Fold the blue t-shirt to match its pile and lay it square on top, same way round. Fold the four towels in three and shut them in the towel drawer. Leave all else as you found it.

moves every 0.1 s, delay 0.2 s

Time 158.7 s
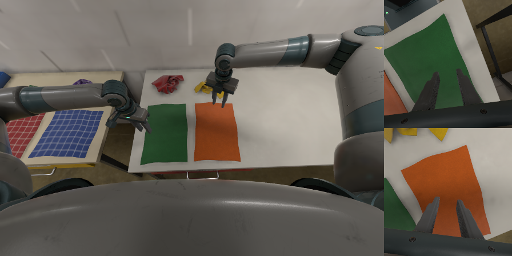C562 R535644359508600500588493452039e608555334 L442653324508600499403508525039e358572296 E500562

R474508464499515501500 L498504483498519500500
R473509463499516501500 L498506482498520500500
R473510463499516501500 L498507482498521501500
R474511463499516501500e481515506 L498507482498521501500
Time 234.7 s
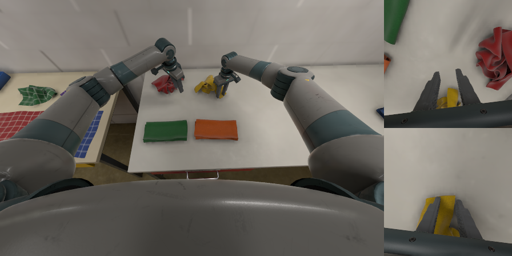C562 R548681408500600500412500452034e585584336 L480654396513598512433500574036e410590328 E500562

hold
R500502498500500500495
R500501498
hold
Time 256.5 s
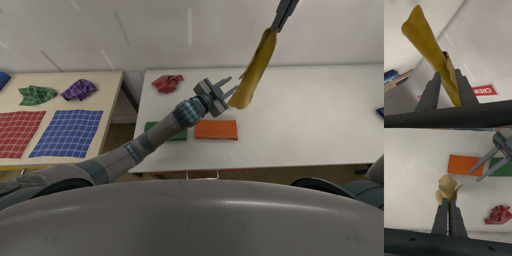C562 R566559369500600499400500505004e627506312 L543601355564521574437460566033e437642287 E500562

L507502511502494499500
L504501510502496499500
L502500507
hold
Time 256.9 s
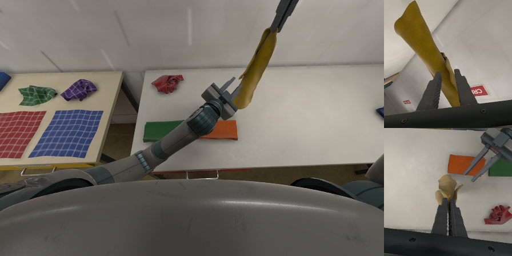C562 R566559369500600499400500505004e627506312 L547602358555516582429459557030e447645280 E500562

hold
hold
L500499502
L502500505
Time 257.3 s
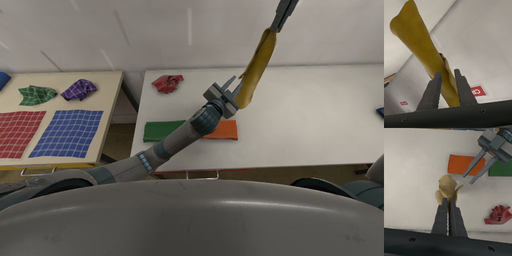C562 R566559369500600499400500505004e627506312 L548603360554515583427459555030e449645280 E500562

L505500510
L507500513
L508500515
L509501516
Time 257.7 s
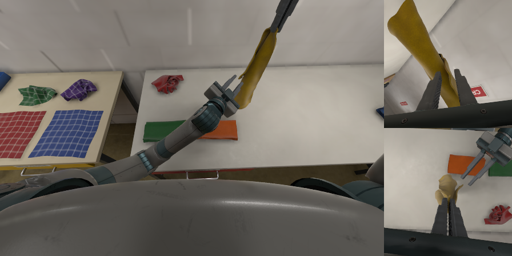C562 R566559369500600499400500505004e627506312 L549603362554515583427459555030e450645281 E500562

L508501515
L507501513
L505500509
L503499505
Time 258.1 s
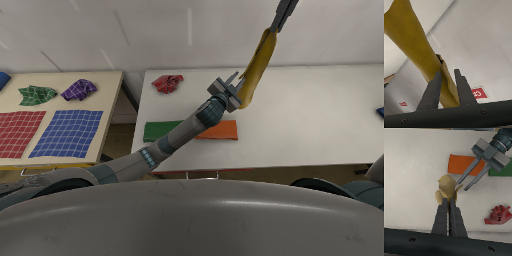C562 R566559369500600499400500505004e627506312 L552604368554515583427459555030e452643284 E500562

L501499502
hold
hold
L499499499500500500490
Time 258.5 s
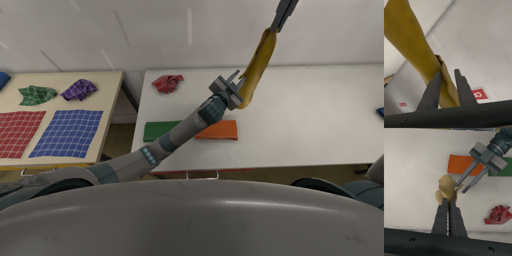C562 R566559369500600499400500505004e627506312 L553604370554515583427459555030e453642285 E500562

hold
hold
hold
L499499499500500500492
hold
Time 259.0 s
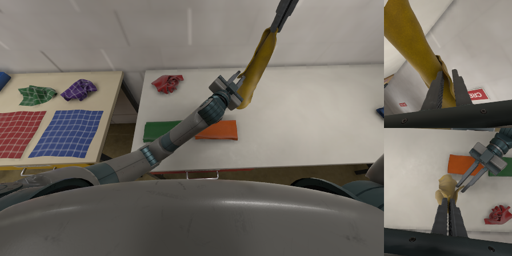C562 R566559369500600499400500505004e627506312 L553604370554515583427459555020e453642285 E500562

hold
hold
L499499499501500500494
L499499499501500500494
hold
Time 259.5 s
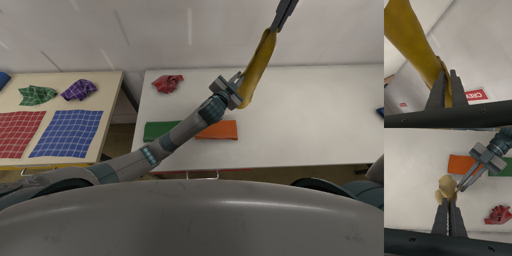C562 R566559369500600499400500505004e627506312 L553604370554515583427459555012e453642285 E500562

hold
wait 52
L498498498
R498499499501500500500 L497498499
R497499500501499499500 L496499499499500501500
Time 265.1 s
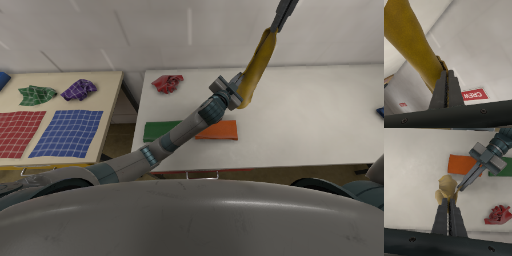C562 R566559369500600499400500505004e627506312 L553604370554515583427458555004e453642285 E500562

R497499500501498499500 L495499500
R496499500501496499500 L494499500499500502500
R496500501501495499500 L492499501499501502500
R496500501501494499500 L491500501498501503500
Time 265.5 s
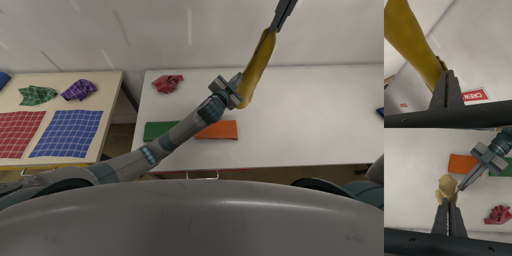C562 R565559369500600500400500504004e626506312 L552604370554516583428458555004e452642286 E500562

R495501502501494499500 L489500502498502503500
R494501502501493499500 L488499502498502504500
R493501503501491498500 L486499503497502504500e484491518
R493501503502490498500 L484499503497502505500
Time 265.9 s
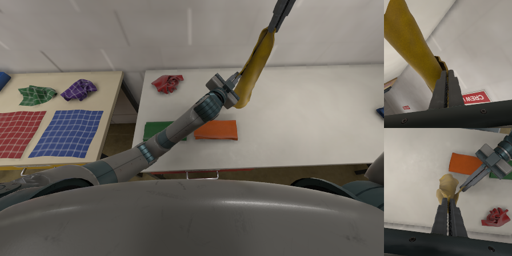C562 R564560370501600501400501497004e626506313 L550604371555519582430457557004e450641288 E500562

R493502504502489498500 L482499504496502505500
R492502504502487498500 L480499504496502506500
R491503504502486498500e492499506 L479498504496503506500
R491503505502485497500 L477498505496503507500
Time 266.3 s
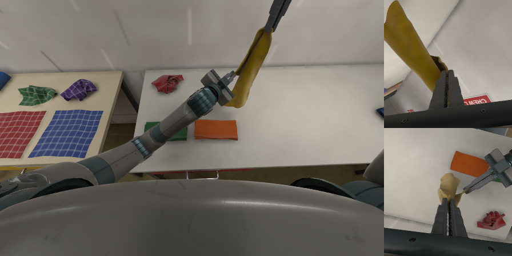C562 R562560372503600503401503485004e624507315 L544604372555526579434455560004e444638293 E500562

R490503505503485497500 L475497506495503508500
R489503506503484497500 L473495506495503508500
R489503506503483497500 L472495506495504508500
R490503506503482497500 L472494505495504508500
